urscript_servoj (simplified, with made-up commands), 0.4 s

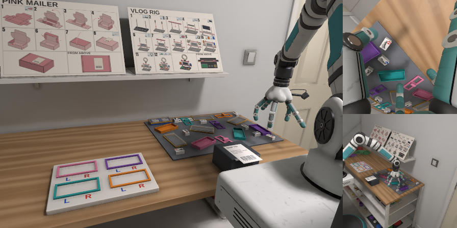R joints 34 32 96 0 53 -122, 527 -314 117, -1 0 -100, 3 100 0, 126, tips 0 -73 147, 113 -37 129, 41 57 147, -41 57 147, -113 -37 129. Torso joints 701. Base. Camera -149 446 453, 87 -36 -34, -37 -93 4
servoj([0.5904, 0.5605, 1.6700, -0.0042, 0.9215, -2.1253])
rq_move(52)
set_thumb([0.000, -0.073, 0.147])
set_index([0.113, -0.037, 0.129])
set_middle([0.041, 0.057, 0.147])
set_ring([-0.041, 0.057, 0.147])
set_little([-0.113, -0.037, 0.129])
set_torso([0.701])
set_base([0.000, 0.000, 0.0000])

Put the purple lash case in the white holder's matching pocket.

servoj([0.5628, 0.8640, 1.2263, 0.0048, 1.0529, -2.0704])
rq_move(99)
set_thumb([0.000, -0.061, 0.147])
set_middle([0.031, 0.042, 0.147])
set_ring([-0.031, 0.042, 0.147])
set_base([0.000, 0.000, 0.0002])
